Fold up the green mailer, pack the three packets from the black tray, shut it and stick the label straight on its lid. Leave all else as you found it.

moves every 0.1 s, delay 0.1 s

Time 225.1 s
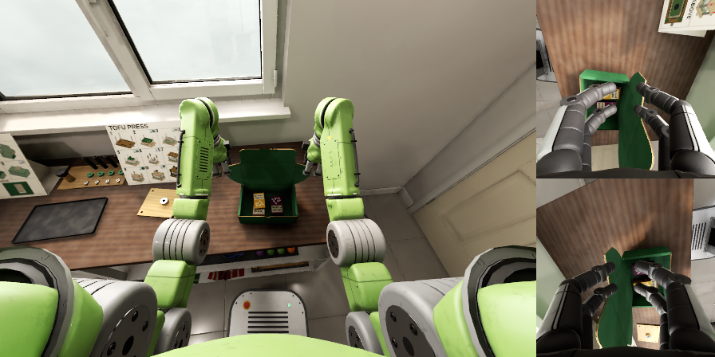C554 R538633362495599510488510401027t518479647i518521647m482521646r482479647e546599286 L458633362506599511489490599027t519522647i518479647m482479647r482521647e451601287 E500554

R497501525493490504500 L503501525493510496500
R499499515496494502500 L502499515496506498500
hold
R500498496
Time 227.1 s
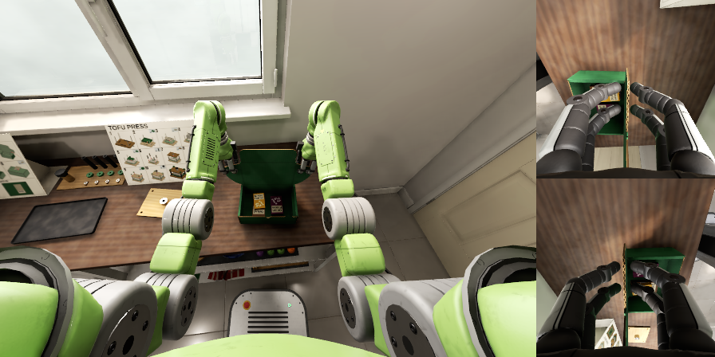C554 R535647369490599500499500400012t518486647i518514647m482514647r482486647e545602293 L461647370510599501500500600009t519512647i518487647m482487647r482514647e452605294 E500554

R500499497501505500500t500505500i500495500m500495500r500506500 L500499497500495500500t500494500i500506500m500506500r500495500
R499499495500509500500t500505500i500495500m500495500r500506500 L500499496500490499500t500497499i500506499m500506499r500495500
R499499494500515500500t501500500i500495500m500499500r500505500 L500499494500485499500t500500499i500501499m500501499r500495500
R499499494500518500500t500504498i500494497m500494497r500506497 L501499493500482500500t500494497i500507497m500507497r500495498
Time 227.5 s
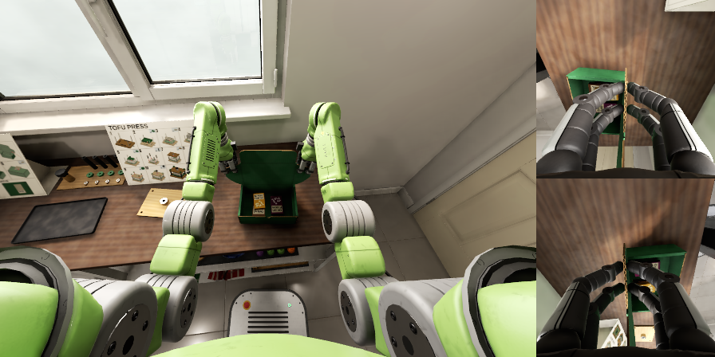C554 R535647369490599502487501401001t518492647i518508647m482509647r482492647e545605292 L461647369511599502488500599000t519508648i518492647m482491648r482508647e451607293 E500554

R499500493500518500500t500513493i500484491m500481490r500517490 L501499493500482500500t500484493i500517492m500519491r500485492
R498499493500518500500t500522488i500475484m500470482r500526483 L502499493500482500500t500476487i500527484m500531482r500475484
R497499493500518500500t500524486i500473483m500468480r500528482 L503499493500482500500t500474485i500530481m500534478r500473482
R497499494500519501500t500523487i500474484r500527483 L503499494500481500500t500475486m500533479r500474483
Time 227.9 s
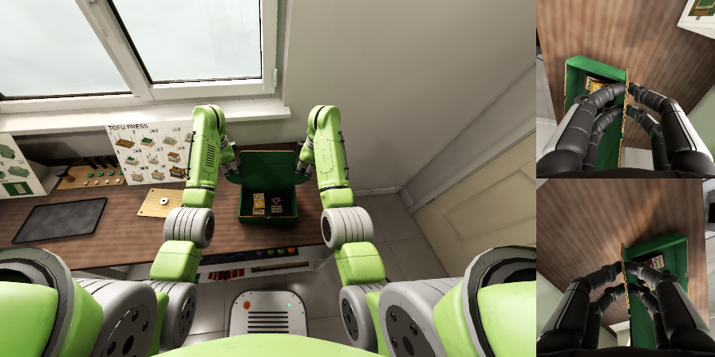C554 R534647366491599505461501408000t518492646i518505645m482508646r482495645e545608289 L462647366510599505462499592000t519507647i518494646m482492647r482505645e452610290 E500554

R497499494500519501500 L503499494500481500500
R496499493500518501500 L504499494501482500500
R496500492501518500500 L504500493502482499500
R495500491502518501500e498507489 L505500491502482499500
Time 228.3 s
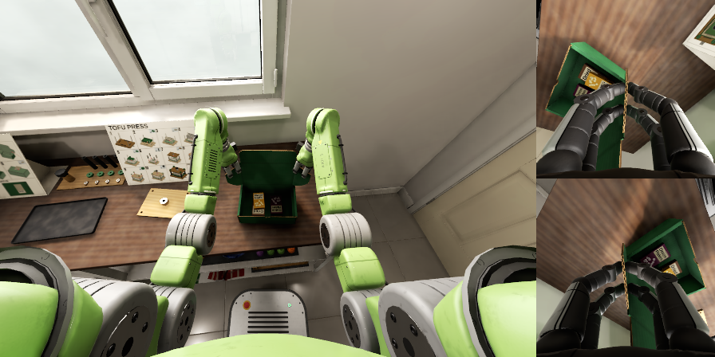C554 R533647364492599508440501420000t518492646i518505645m482508646r482495645e544610287 L463647365508599508441499581000t519507647i518494646m482493647r482505645e453612288 E500554

R495500491503518501500 L505500490503482499500
R495500491504518501500 L505500490504482499500
R494501490504518501500 L505501491504482499500
R494501491504518502500 L505501491504482498500
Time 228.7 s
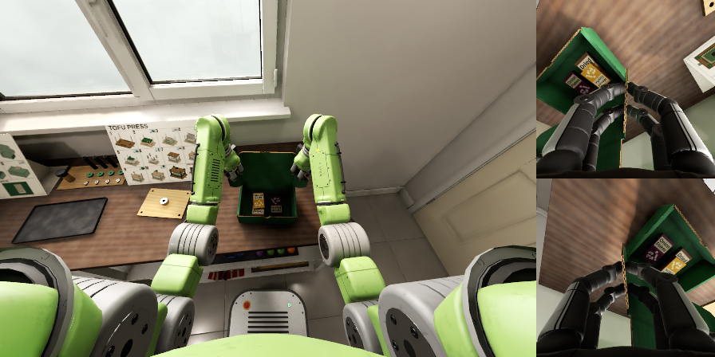C554 R532647362494599514421504439000t518492646i518505645m482508646r482495645e543614281 L464647361506599514422496562000t519507647i518494646m482493646r482506645e453618283 E500554

R494501492504517502500 L506501491504483498500
R494502492504517502500 L506501492504483498500
R494502492505518503500 L506501492504483497500
R494502492505518503500 L506502493505482497500
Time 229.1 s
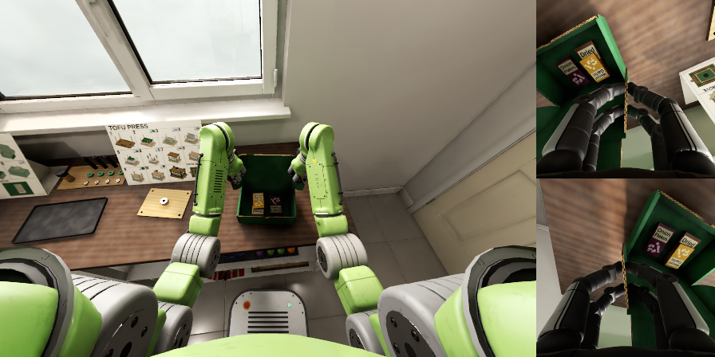C554 R530648359496598521408505462000t518492646i518505645m482508646r482495646e543619276 L466648358504598521408495539000t519507647i518494646m482494646r482506645e454623278 E500554

R494502493504517503500 L507502493505482497500
R494502493504517503500 L506501493504483497500
R494502493505517503500 L506502493504483497500
R494503492506515504500 L506503493506485497500
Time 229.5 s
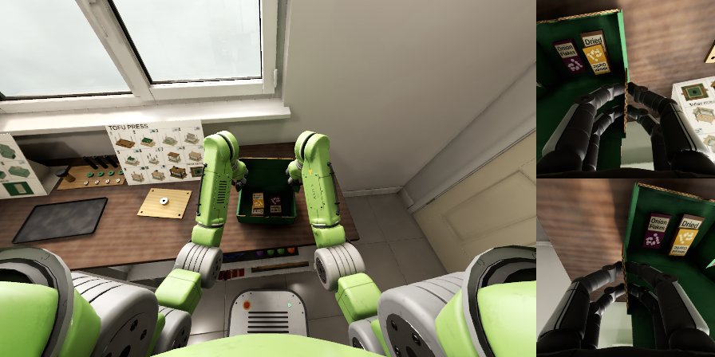C554 R527649356499596528401503487000t518493646i518505645m482508646r482495646e542624271 L468649356502596528401498514000t519506647i518494646m482494646r482506645e455628273 E500554

R495505491508512503500 L505504491509488497500
R497509486513507502500 L503507486513493498500
R498512482517503501500 L501511482517498499500m500530481r500471483
R499514481518500500500 L501513481519500500500
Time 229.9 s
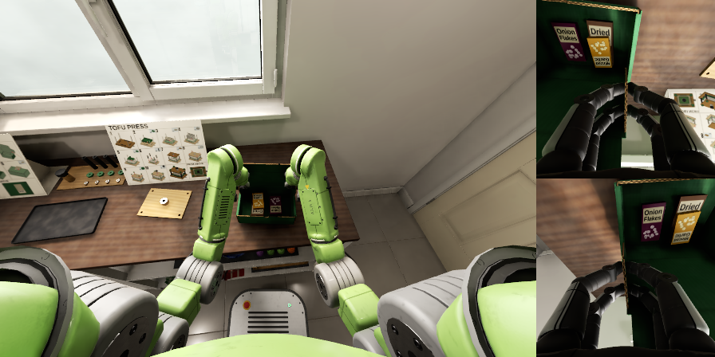C554 R526652352501590543400499506000t518493646i518505645m482508646r482495646e544633257 L470652352499591542400502495000t519506647i518494646m482494646r482507646e454637258 E500554

R500516482519500500500 L501514482519500500500
R500517483519500500500 L501515483519500500500
R500518484519499500500 L500516485519501500500
R500519486519499500500 L500517486519501500500
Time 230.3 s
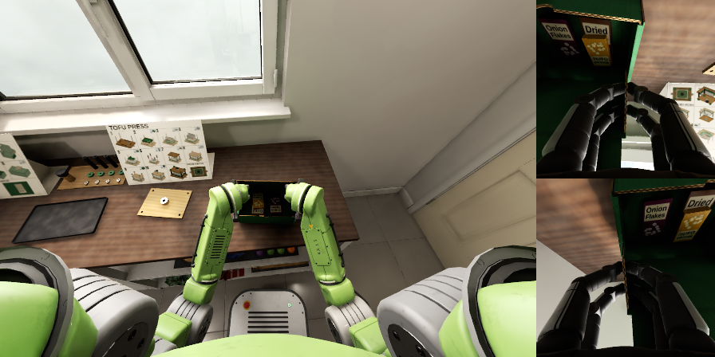C554 R526657347502578563400498506000t518493646i518505645m482508646r482495646e549639241 L470657346499578563400503495000t519506647i518494646m482494646r482506646e449642242 E500554

R500521487519500500500 L501518487519500500500
R500522488519500500500 L500519488519500500500
R500522490519500500500 L500520490519500500500
R500523491519500500500 L499521491519500500500
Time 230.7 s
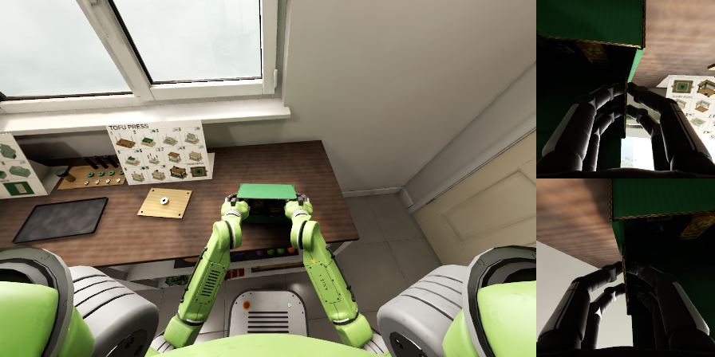C554 R526665342502555583400496505000t518493646i518505645m482508646r482495646e560639220 L470665341499555583400504497000t519506647i518494646m482493646r482506646e437641219 E500554

R500523492517499499500 L500520493518501500500
R500516495511497497500 L500514495511502502500t499476486i500529482m500532480r500473483
R501508498504496495500 L500505498504503504500
Li500530481m500530480r500471481
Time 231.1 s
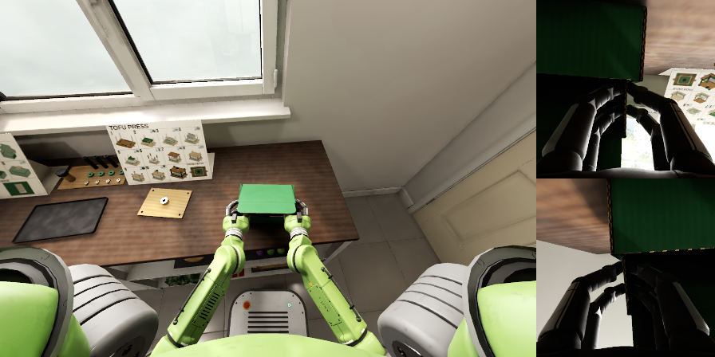C554 R526670339501538593400497503000t518493646i518505645m482508646r482495646e565638216 L470671339500538592400503499000t518506646i518494646m482494646r482507646e433639214 E500554

hold
L500500501501500501500
hold
hold
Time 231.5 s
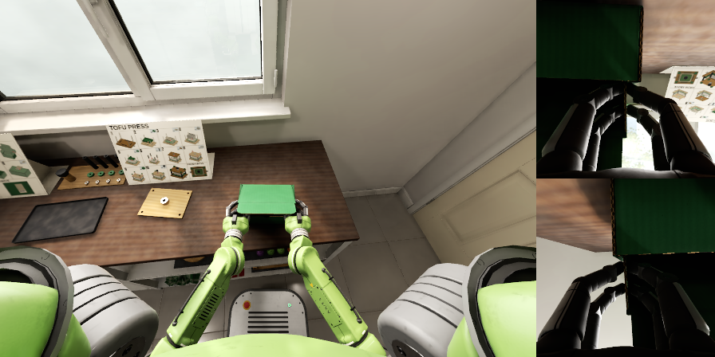C554 R526670339500537593400499501000t518494645i518506645m482507646r482495646e565638216 L470671339501537593400501500000t518505646i518493646m482494646r482507646e433639214 E500554

hold
Lt500478487r500470481
L501500501
L502500502
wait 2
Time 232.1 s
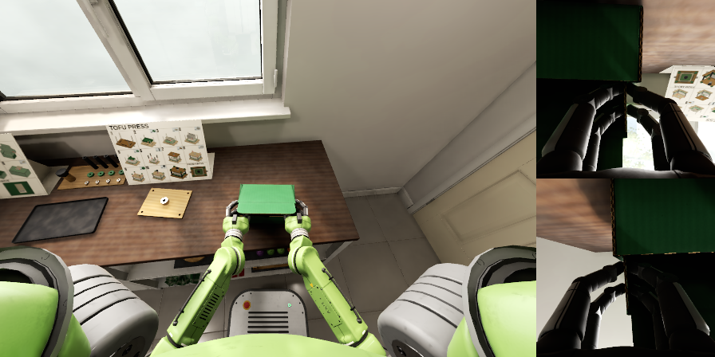C554 R526670339501537593400499501000t518494646i518506645m482507646r482495646e565638216 L470671339500537593400501500000t518505646i518493646m482494646r482507646e433639214 E500554

hold
R501504499t500511495i500486494m500483492r500515493 L501500499t500489495i500517492m500516492r500484492
R501504498t500499500i500499500m500499500r500501500 L501499499t500499500i500501500m500501500r500499500
R501504498i500501500m500501500r500499500 L501499499t500501500i500499500m500499500r500501500
R501503496t500499500i500501500m500501500r500499500 L501498497t500502500i500499500m500498500r500501500
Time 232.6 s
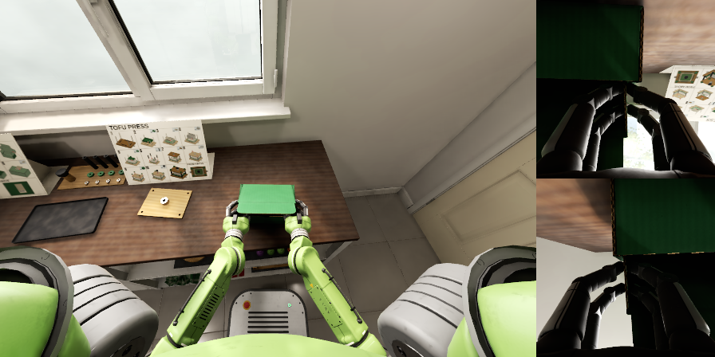C554 R526670339500537593400499501000t518492646i518507646m482509647r482493647e565638216 L470671339500537593400500500000t518506647i518491647m482494647r482509647e433639214 E500554

R501498489t500499499i500501499m500501499r500499499 L500496489t500502499i500499499m500498499r500501499
R501494482t500498499i500502499m500502499r500498499 L500493482t500502499i500498499m500498499r500501499
R500493477t500491500i500509500m500508500r500490499 L500492478t500507499i500493500m500492500r500507500
R500492478499500499500t500486501i500512501m500511501r500485500 L499491478499500501500t500508499
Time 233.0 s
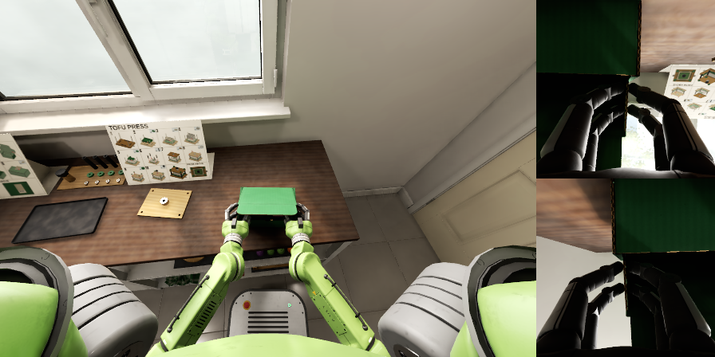C554 R526669333501538593400500501004t518490645i518509645m482510646r482490646e568637213 L470669334500537593400500500004t518511647i518490646m482491646r482511646e430637211 E500554

R506491486493500500500t500489501 L492488487493501503500r500504500
R511490495486501500500t500496501r500494501 L486485497486503506500t500502500r500501500
R514489499482501500500 L485482502484505507500t500499501
R515490499481500500500t500501500i500501500r500501500 L487481501484507508500
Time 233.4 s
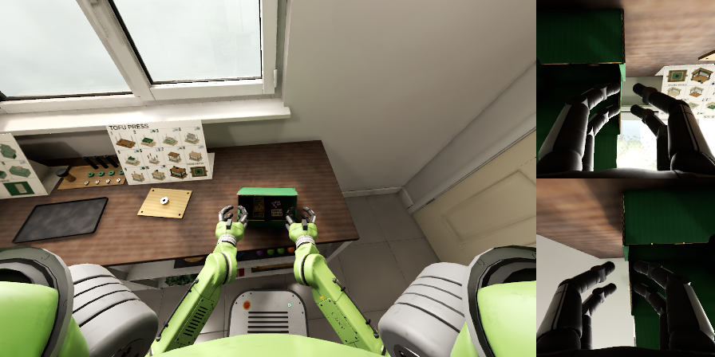C554 R529666328502550587400500502026t518478647i518520646m482520647r482478647e571634210 L466664329500549587400495504017t518517646i518484647m482484647r482516646e428634207 E500554

R517490500481499500500 L489479500485508510500
R519491502481499500500 L492478499486509511500
R522491505481500500500 L494477498488511511500
R525492508481500499500 L496476497489512511500
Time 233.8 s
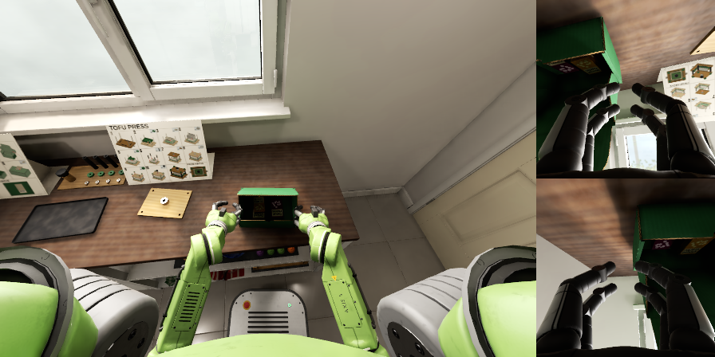C554 R537662328500572570400500501026t518479647i518521646m482521647r482478646e558634211 L462655328502567575403483518016t518516647i518484647m482484647r482516646e439636210 E500554

R526494514481499499500 L498476497490513511500
R524495521481500500500 L499476497491513512500
R518497532481500500500 L501477497492513512500
R511498543482500499500 L502478497492513512500
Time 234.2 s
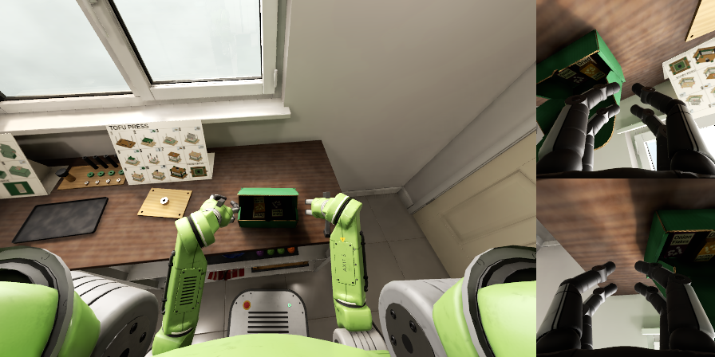C554 R547660334500588548400500501026t518479647i518521646m482521647r482478646e548636230 L461645326504576564412472539016t518516647i518484647m482484647r482516646e444637220 E500554

R505499550483500499500 L504479497492514511500
R500500553484500500500 L507479497492515511500
R495502553485500500500 L510481497493515511500
R489504551486498499500 L514483497494515510500
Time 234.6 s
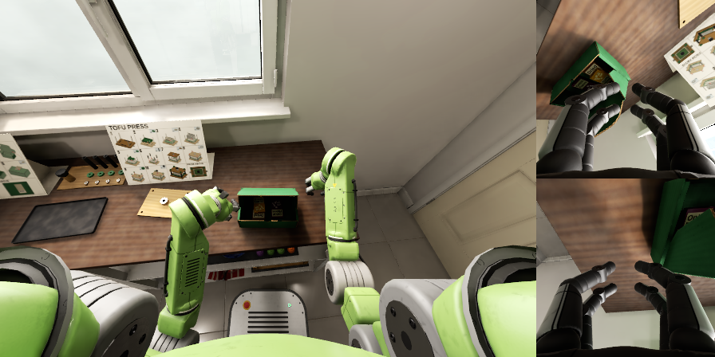C554 R549660355500597525400500500026t518479647i518521646m482521647r482478646e548631264 L463636325503584555428464559016t518516647i518484647m482484647r482516646e446633231 E500554

R481508547488496499500 L517485497494515510500
R474511543489495500500 L520487497494515509500
R467514537491495500500 L524490499494516508500
R462516530493495499500 L528492500494517508500
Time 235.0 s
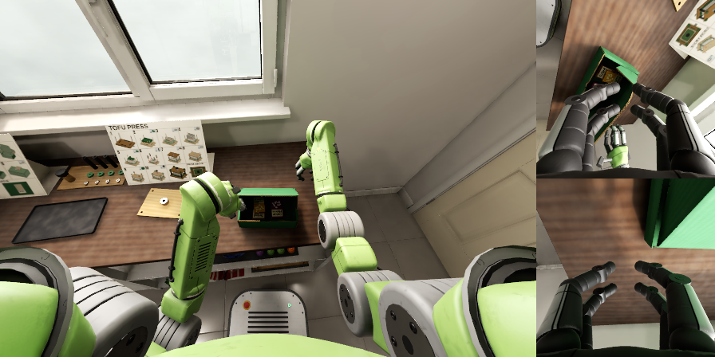C554 R540664375500600505400500494026t518479647i518521646m482521647r482478646e545618293 L471630324502589546449461577016t518516647i518484647m482484647r482516646e448625239 E500554

R456519518496496500500 L532494500495517508500
R454518508 L534495500495517507500
R469513500 L534495501495517507500
L534495501495517507500e516487522
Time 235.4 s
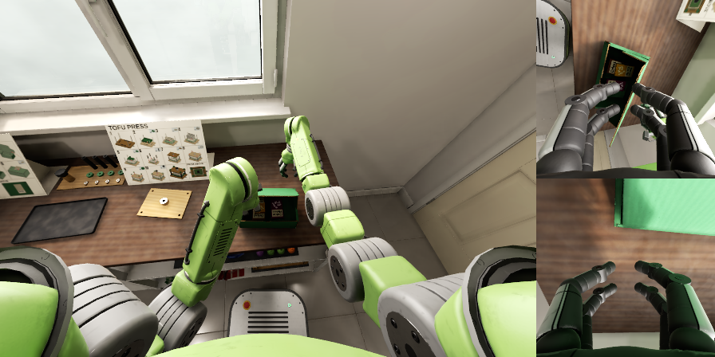C554 R523670382500600499401500490026t518479647i518521646m482521647r482478646e537610306 L485628324502593538474464590016t518516647i518484647m482484647r482516646e452617246 E500554

R499502498501500500500e500503498 L535496501495517507500e519489522
L534496501496515506500e519491521
L521497500497510503500e512494512
Re500499501 L507499500499504501500e504498504
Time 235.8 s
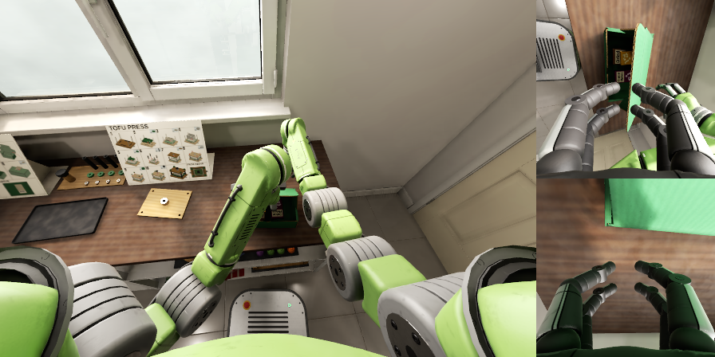C554 R522672382500600500401500490026t518479647i518521646m482521647r482478646e536611306 L499627325500595531499469595016t518516647i518484647m482484647r482516646e459612255 E500554

hold
hold
L499499498
hold
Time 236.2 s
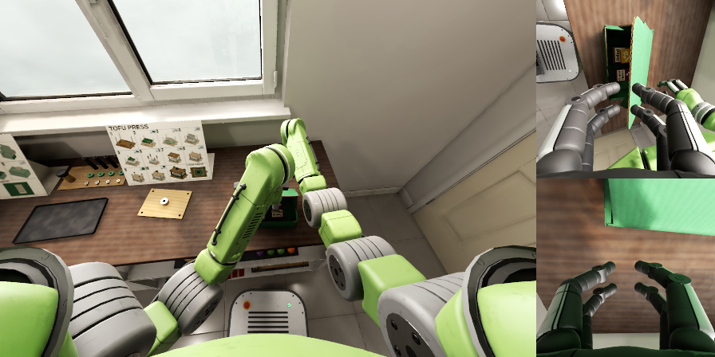C554 R522672382500600500401500490026t518479647i518521646m482521647r482478646e536611306 L500628325500595531501469595016t518516647i518484647m482484647r482516646e460611256 E500554

R501499498
R501498498 L500499498
R500498498
hold
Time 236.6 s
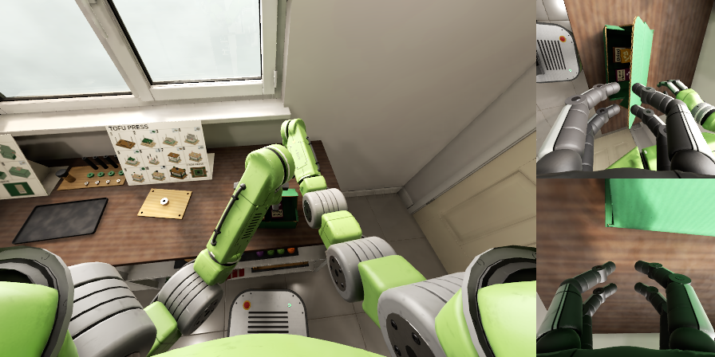C554 R522672382500600500401500490026t518479647i518521646m482521647r482478646e536611305 L499627324500595531501469595016t518516647i518484647m482484647r482516646e460611255 E500554

hold
L500500499
R500501497t500495500i500506500m500506500r500495500 L500501499t500495500i500505500m500506500r500495500
R500504494t500489500i500511500m500511500r500489500 L500502498
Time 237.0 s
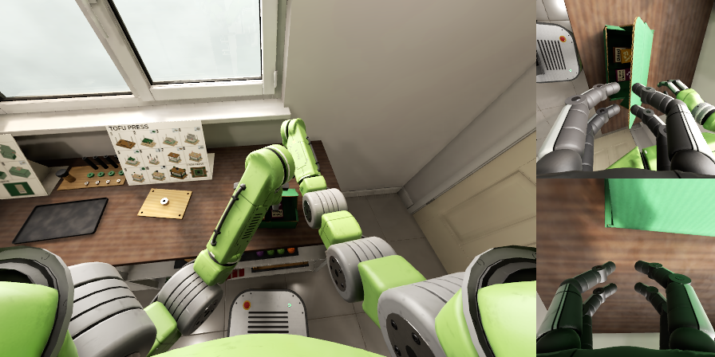C554 R522672382500600500401500490026t518479647i518521646m482521647r482478646e536612305 L500628324500595531501469595015t518516647i518484647m482484647r482516646e460611255 E500554

R500507491t500484500i500516500m500516500r500484500 L500505499t500495500i500505500m500506500
R500508490t500482500i500518500m500518500r500482500 L500508503t500495500i500505500m500506500r500495500
R500507491t500482500i500519500m500519500r500481500 L499509506t500495500i500505500m500506500r500495500
R500508491t500482500i500519500m500519499r500481500 L500506506t500495500i500505500m500506500r500495500
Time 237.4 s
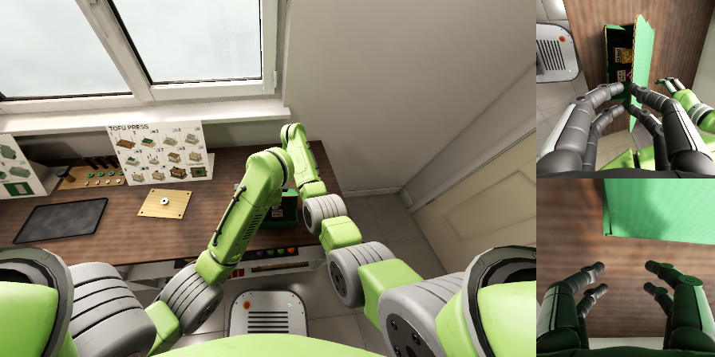C554 R522675378500600500401500490062t518460647i518538647m482538647r482461647e536614303 L499630325500595531501469595003t518509647i518490647m482491647r482510647e460613256 E500554

R500508491t500482500i500519500m500519499r500481500 L500505504t500496500i500505500r500495500
R500507491t500484500i500517500m500517500r500483500 L500504503t500494497i500509496m500510495r500492496
R500506492m500511500 L499504502t500486493i500520489m500522488r500482491
R500504494m500506500 Lt500486493i500521489r500482491
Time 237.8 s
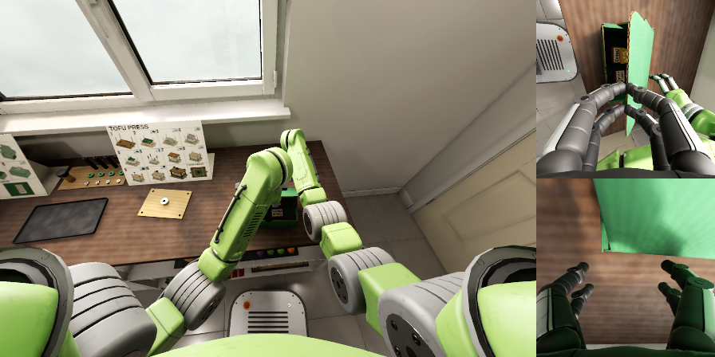C554 R522679375500600500401500490106t518438647i518560647m482561647r482439647e536618300 L499632328500595531501469595000t518505647i518494647m482493648r482505645e460615257 E500554

R500502496 L499506496t500479487i500530481m500532479r500472483
L499512488t501478487i500532480m500534478r500471482
L499517483
L499520482i500531480e490511486
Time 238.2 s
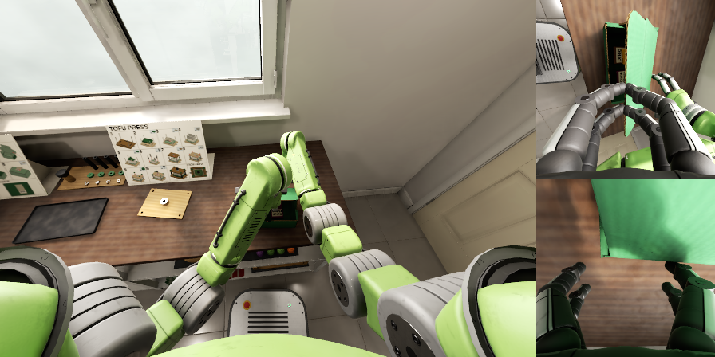C554 R522680374500600500401500490112t518436647i518563647m482564647r482436647e537619298 L499635325500595531501469595000t518504646i518494646m482494647r482503645e459617256 E500554

L500521483e490510485
L500522485
L499523487
R500500499 L499524489r500473483
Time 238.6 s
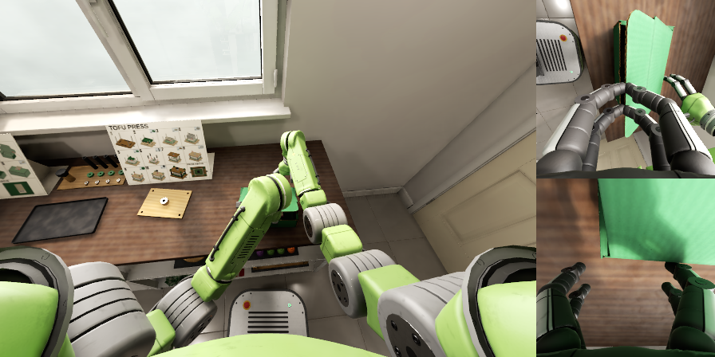C554 R522679374500600500400500490112t518436647i518563647m482564647r482436647e537619299 L500643318500595531501469595000t519504646i518494646m482493647r482502644e455621250 E500554

L500526492503500500500
Ri500501500 L500526497506500500500r500474484
Ri500502499 L500526503508499500500t499482489i500528482m500533479r500477486
L500526508510499500500t499485491i500525485m500530482r500481489
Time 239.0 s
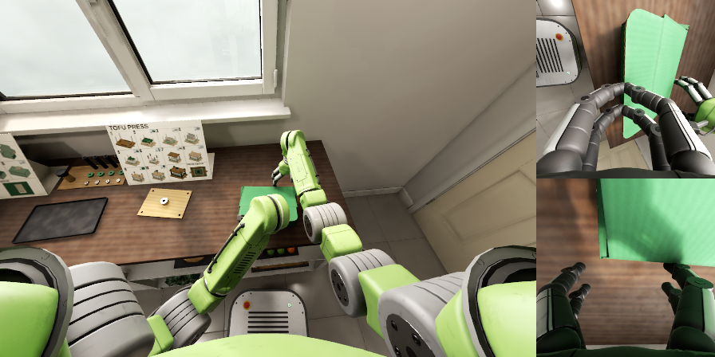C554 R522678375501600501400501491109t518436647i518561648m482564647r482436647e537619299 L499653315501593536500464593000t519502645i518494646m482492648r482501644e451628245 E500554

Ri500506498 L500524514511500500500t499488494i500522489m500527486r500484492
Ri500509498 L500520519510501500500t500492496i500516493m500521490r500491496
Ri500509498 L500513516508500500500t500496498i500510496m500514494r500497499
Ri500508498 L500506508t500495498i500511495r500496498
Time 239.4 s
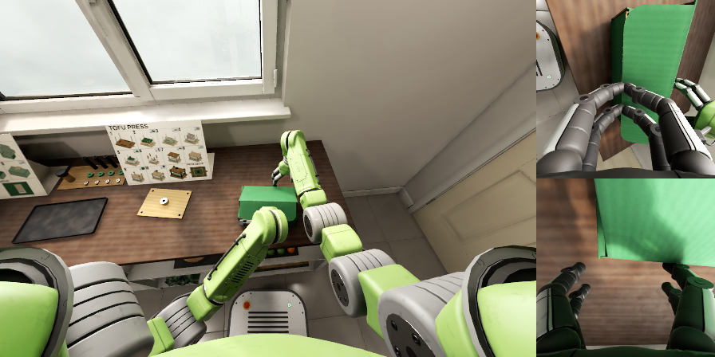C554 R522679374500600501400500492110t518436647i518561647m482564647r482436647e537619298 L499662321500588547501453588000t518503645i518493647m482492648r482502644e448635241 E500554

R499500496i500508498 Li500512495m500515493r500494498
Ri500508498 Lt500494497i500514494m500516492r500492497
Ri500507498 Lt500495498i500513495m500515493r500493498
Li500512495m500514494
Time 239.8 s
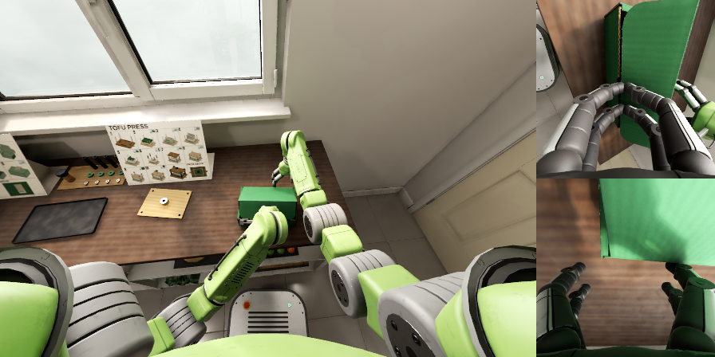C554 R522679374500600500400500491113t518436647i518565647m482564647r482436647e537619298 L499663322500587550500450587000t519503646i518492647m482492648r482503645e447635241 E500554

Ri500505498 L500495496499501500500t500499499i500509496m500510495r500497498
L500486488495501500500t500513501i500493499m500494498r500512501
Ri500504498 L500477485492500500500t500524502i500476500m500476499r500528502
L500472487491500500500t500527501i500470500m500470499r500532501
